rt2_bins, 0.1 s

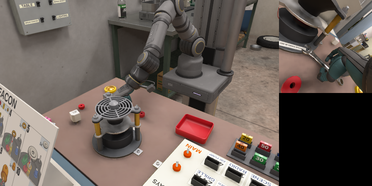R 600 -4 4, 9 1 -100, 81 -59 6, 14, tips 15 20 91, 15 57 91, 5 36 58. Base. Camera 1027 454 470, -65 -55 -52, -64 77 -2

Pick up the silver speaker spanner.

0 128 128 128 128 128 128 208 128 128 128 128 128 128 128 128 130 128 128 128
